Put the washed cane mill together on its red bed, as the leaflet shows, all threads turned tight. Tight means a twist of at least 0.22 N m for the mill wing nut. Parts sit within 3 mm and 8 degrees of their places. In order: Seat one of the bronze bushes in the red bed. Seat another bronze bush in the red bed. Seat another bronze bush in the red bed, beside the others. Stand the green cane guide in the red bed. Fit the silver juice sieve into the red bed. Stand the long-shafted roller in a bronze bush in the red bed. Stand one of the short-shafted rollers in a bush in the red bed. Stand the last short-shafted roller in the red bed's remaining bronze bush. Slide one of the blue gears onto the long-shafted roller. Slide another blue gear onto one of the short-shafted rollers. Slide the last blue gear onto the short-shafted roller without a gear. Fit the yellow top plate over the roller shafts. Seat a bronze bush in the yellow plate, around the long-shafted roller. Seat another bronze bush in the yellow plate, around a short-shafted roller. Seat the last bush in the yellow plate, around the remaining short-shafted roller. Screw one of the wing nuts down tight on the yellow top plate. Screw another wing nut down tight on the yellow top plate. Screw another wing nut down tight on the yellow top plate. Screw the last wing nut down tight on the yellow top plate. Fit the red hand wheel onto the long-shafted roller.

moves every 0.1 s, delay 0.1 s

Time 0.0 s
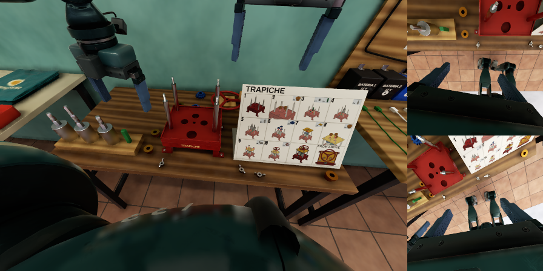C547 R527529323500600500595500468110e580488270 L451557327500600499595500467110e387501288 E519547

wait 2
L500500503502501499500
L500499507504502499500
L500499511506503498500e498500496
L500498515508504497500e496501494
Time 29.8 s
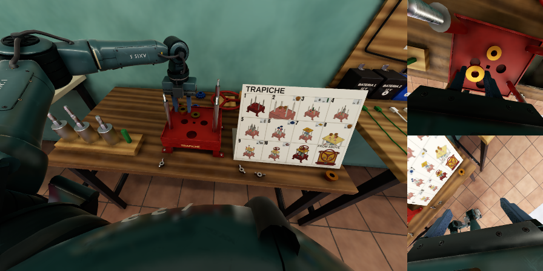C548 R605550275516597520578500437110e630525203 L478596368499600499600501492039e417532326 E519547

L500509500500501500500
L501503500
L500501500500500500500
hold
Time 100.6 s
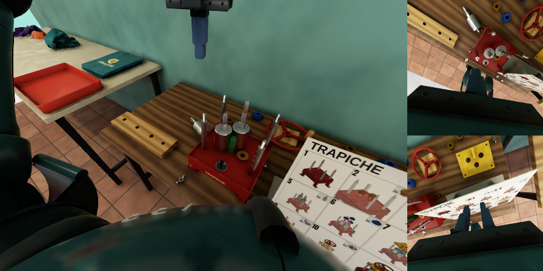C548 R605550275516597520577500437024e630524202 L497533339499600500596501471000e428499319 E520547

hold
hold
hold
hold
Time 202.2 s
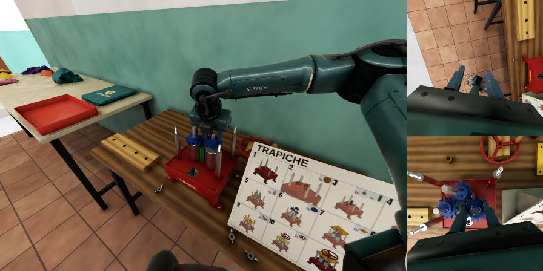C536 R507578354514592535593500464036e572517318 L398554284486597522584500555046e366529215 E487536

R502503501499499499500
R502502502
R502501502500504501500
R500501502502508503500
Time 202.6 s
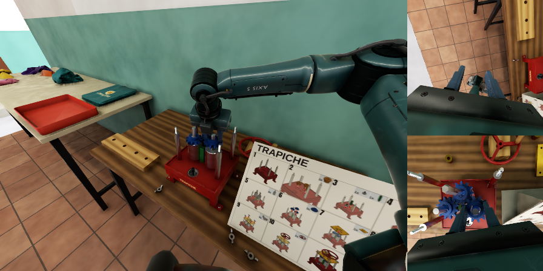C536 R507578354514593535593499464036e572517318 L398554284486597522584500555046e366529215 E487536

R499501501
R497501500500500500500
R497501499499493498500
R497501498498489496500
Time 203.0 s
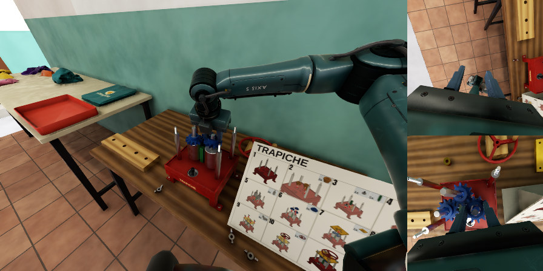C536 R506578354515593535592501460036e572517318 L398554284486597521584500555046e366529215 E487536

R498501498498491497500
R500501497
R501501498500502502500
R502501499501508503500
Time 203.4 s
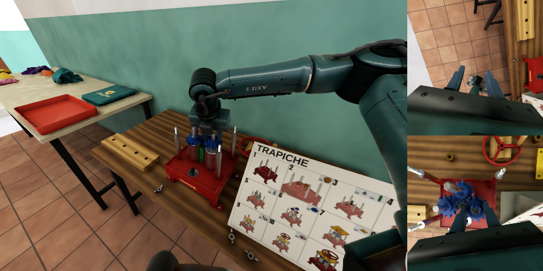C536 R506578353514592535595498469036e572517318 L398554284486597521584500555046e366529215 E487536

R503501500501510504500
R503501501501508503500
R502501502500501500500
R501501503499495497500
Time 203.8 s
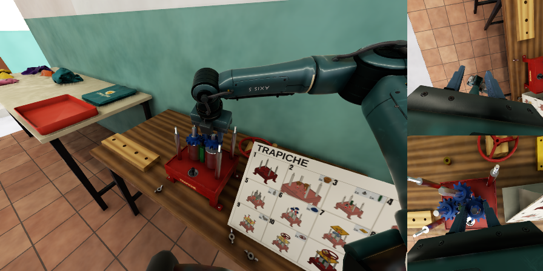C536 R507578353513593535591503458036e573517318 L398554284486597522584500555046e366529215 E487536

R500503501499495497500
R499504500500497498500
hold
hold
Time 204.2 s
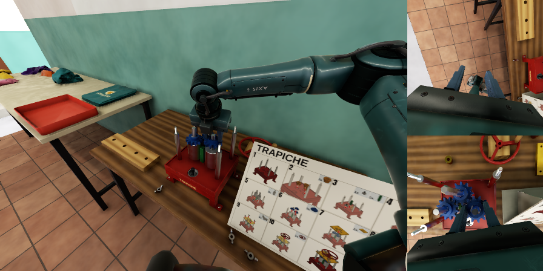C536 R507578354514592536593500463036e572517318 L398554284486597522584500555046e366529215 E487536

R500501499
R500499499
R500497500
hold
R500497500
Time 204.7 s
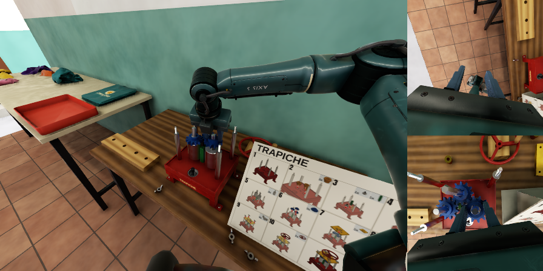C536 R507578354514593535593500464036e572517318 L398554284486597521584500555046e366529215 E487536

hold
hold
hold
hold
R499501500502500499500
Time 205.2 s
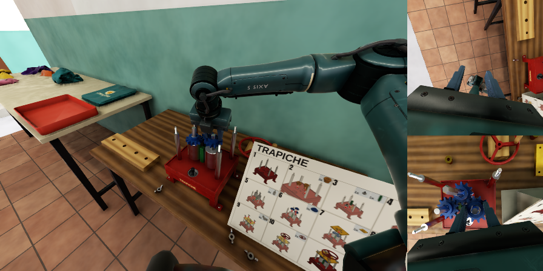C536 R507577353514593535593500464036e572517318 L398554284486597521584500555046e366529215 E487536

R499502499503500498500
R499504499
R500505500
R500504500
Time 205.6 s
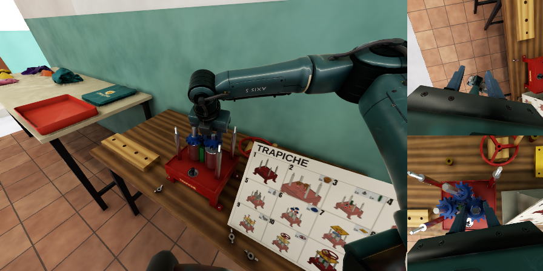C536 R506578353516591538593499464036e571517318 L398554284486597521584500555046e366529215 E487536

hold
hold
R498502500499498499500
R497502500499496499500
R498501499499494498500
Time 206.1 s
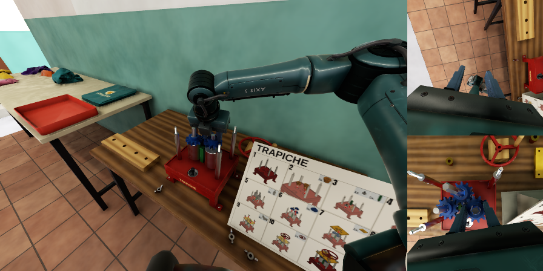C536 R506578354516591538594498465036e571517318 L398554284486597522584500555046e366529215 E487536

R499501498498493498500
R500501497499499500500
R502501498501506503500
R503501499502511505500
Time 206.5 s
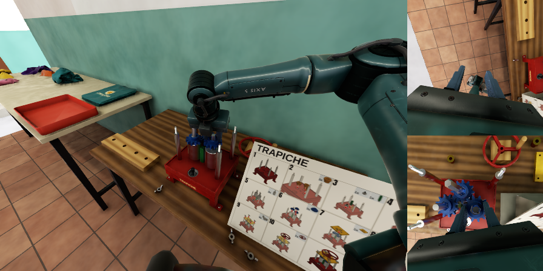C536 R506578353516591538595497469036e571517318 L398554284486597521584500555046e366529215 E487536

R503501501502512505500
R503501502
R502501503499499499500
R501501504498491496500e497498500
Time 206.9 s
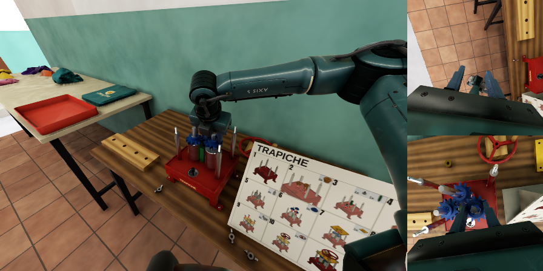C536 R507578353515591538591503458036e572517318 L398554284486597522584500555046e366529215 E487536

R499501503498487494500e496497500
R498501502498490495500
R498501501499497498500
R498501499501505502500
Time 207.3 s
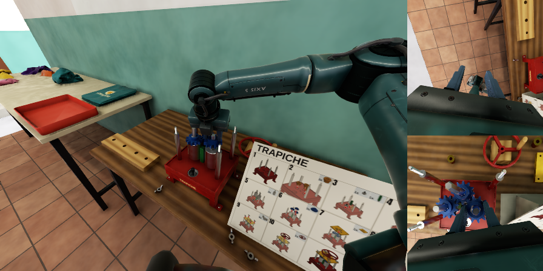C536 R506578354516591537596496471036e571517318 L398554284486597522584500555046e366529215 E487536

R498501498503510504500
R499502498
R500503499500500501500
R501503500
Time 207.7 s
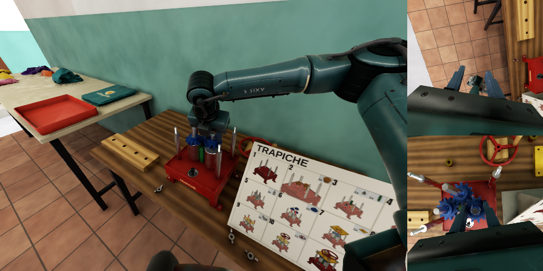C536 R506578353516591539593499462036e570516318 L398554284486597522584500555046e366529215 E487536

hold
R500503500499499500500
hold
hold
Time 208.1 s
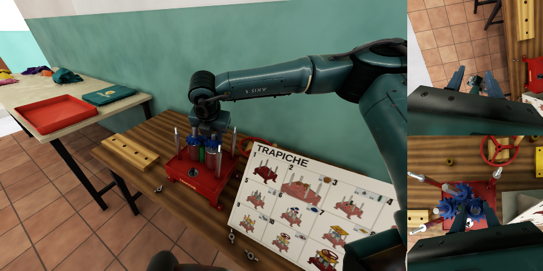C536 R506578354516591538593499464036e571517318 L398554284486597522584500555046e366529215 E487536

R500501499
R500498499
R500497499
R499497500
R499498501
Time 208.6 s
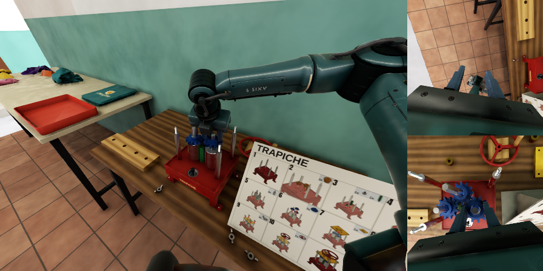C536 R507578353516591538593499464036e571516318 L398554284486597521584500555046e366529215 E487536

hold
R500499500
hold
hold
hold
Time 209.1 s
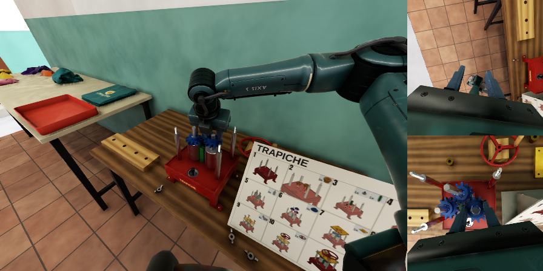C536 R506577353515591538593499464036e571516318 L398554284486597521584500555046e366529215 E487536

R500501500501500500500
R500502499502500500500
R500504499502500500500
R500505500
R500504500
